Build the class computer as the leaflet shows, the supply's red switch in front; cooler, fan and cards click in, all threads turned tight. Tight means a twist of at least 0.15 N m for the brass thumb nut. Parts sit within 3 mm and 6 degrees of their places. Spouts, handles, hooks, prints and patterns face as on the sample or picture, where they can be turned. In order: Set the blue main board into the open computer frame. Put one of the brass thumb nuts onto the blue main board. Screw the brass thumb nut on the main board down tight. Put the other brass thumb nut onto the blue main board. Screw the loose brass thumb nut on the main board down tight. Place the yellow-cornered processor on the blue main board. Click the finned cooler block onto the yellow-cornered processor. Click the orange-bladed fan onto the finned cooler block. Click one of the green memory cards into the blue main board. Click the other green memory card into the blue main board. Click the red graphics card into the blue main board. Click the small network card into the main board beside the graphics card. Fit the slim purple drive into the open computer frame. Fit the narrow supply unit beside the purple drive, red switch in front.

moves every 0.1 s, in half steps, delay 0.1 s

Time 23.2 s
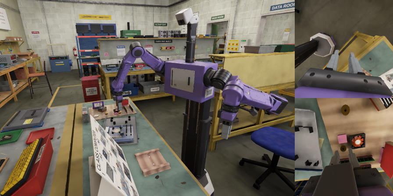C519 R440640569500600500462500592030e483516547 L593607414500600500438500422033e666580446

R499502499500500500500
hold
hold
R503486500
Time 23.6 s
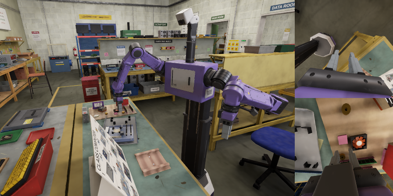C519 R440641568500600500462500592030e482517547 L593607414500600500438500422033e666580446

R510474502500502500500
R528464501500506500500
R542466502500508500500
R541488501
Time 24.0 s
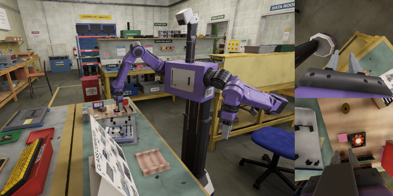C519 R442638569500600500463500593030e484514547 L593607414500600500438500422033e666580446

R527514500500504500500
R511532501
R501536501
R500524500
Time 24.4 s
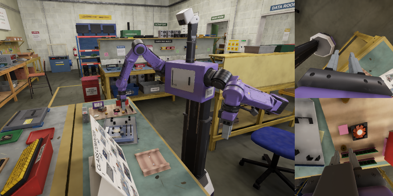C519 R448638569500600500466500594030e486511548 L593607414500600500438500422033e666580446

R500512500
hold
hold
hold
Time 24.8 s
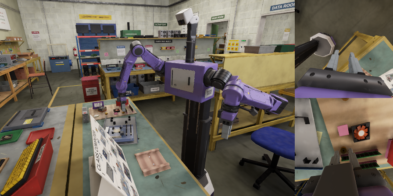C519 R448641569500600500466500594030e484513548 L593607414500600500438500422033e666580446

R499510499
R499522499
R499530499
R499530499
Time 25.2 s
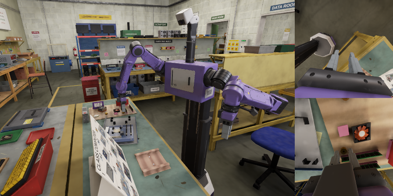C519 R448643568500600500466500594030e482514549 L593607414500600500437500422033e666580446

R499520499
R500510500500500500470
hold
hold
